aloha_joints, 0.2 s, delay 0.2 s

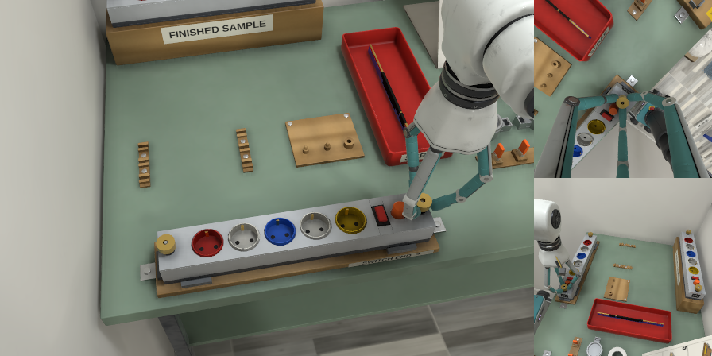R joints 111 54 -93 139 100 -89 -99, 440 -151 73, 0 0 -100, -100 -8 0, 19, tips 0 -16 198, 14 7 199, -14 7 199. Torso joints 243. Camera 125 138 645, 58 -14 -80, -27 -96 -2
[1.942, 0.938, -1.630, 2.432, 1.752, -1.552, -1.731, 0.11, 0.000, -0.016, 0.198, 0.014, 0.007, 0.199, -0.014, 0.007, 0.199, 0.243]

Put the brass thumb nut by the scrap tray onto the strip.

[1.965, 0.935, -1.606, 2.422, 1.794, -1.570, -1.735, 0.15, 0.000, -0.019, 0.199, 0.017, 0.008, 0.199, -0.017, 0.009, 0.199, 0.243]
